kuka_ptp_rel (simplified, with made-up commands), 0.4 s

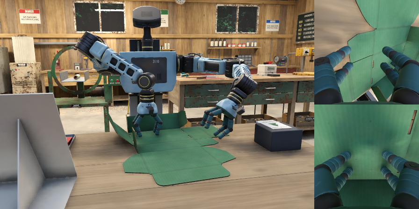R joints 114 16 -128 98 -67 58 -28, 452 -57 17, 0 0 -100, 9 -100 0, 56, tips 18 -37 131, 19 36 131, -19 37 131, -19 -37 131. L joints 85 48 -96 72 -53 65 -72, 572 186 49, 5 -62 -78, 7 -78 62, 57, tips 19 37 131, 19 -37 131, -19 -36 131, -19 37 131. Torso joints 603. Base. Camera 1435 -177 334, -97 16 -20, 17 99 -1

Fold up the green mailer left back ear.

R: GRIP(58.0)
R: SET_thumb({thumb_x 1.3, thumb_y -0.1, thumb_z -0.1})
R: SET_index({index_x 0.0, index_y 1.2, index_z 0.4})
R: SET_ring({ring_x 0.0, ring_y 1.1, ring_z -0.1})
L: PTP_REL {A1 0.02, A2 -0.62, A3 0.02, A4 -0.82, A5 -0.01, A6 0.68, A7 -0.24}
